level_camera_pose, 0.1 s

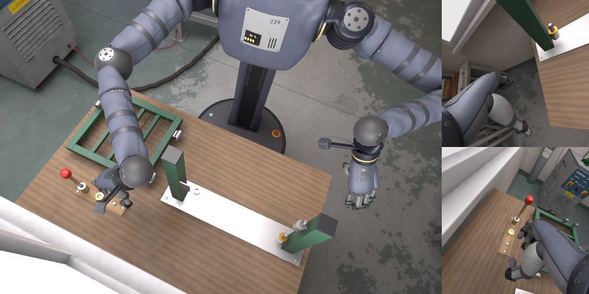R -246 820 236, 0 97 -24, -86 12 50, 29, tips 16 16 107, 16 77 107, 6 43 74, -10 40 66, -22 39 60. L 421 794 285, 22 95 22, -3 -22 98, 96, tips 15 12 123, 21 -106 124, 4 -106 125, -13 -107 122, -28 -104 102. Base. Camera 966, 6 89 45, 100 -6 0
R439705309500597476414512550029t500500500i500500500m500500500r500500500l500500500 L605698321522595522497478598096t500500500i500500500m500500500r500500500l500500500 B500500500

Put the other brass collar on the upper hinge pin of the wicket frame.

R428713314482595476427504568029
